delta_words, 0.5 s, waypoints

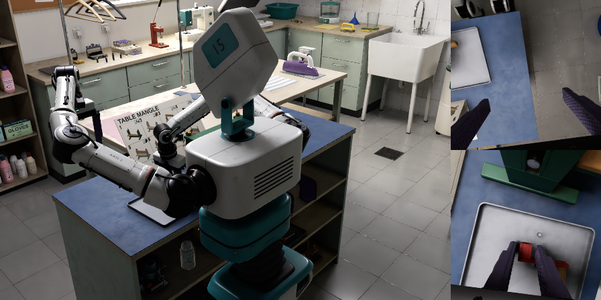R -205 888 1471, 11 99 13, 80 -1 -60, 34. L -488 633 1301, 0 100 0, -70 0 -71, 128. Base. Camera 922, -1 44 90, 100 2 0

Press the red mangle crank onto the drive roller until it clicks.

R left 1 down 12 tipaway 0 close 34 L right 0 B500500500
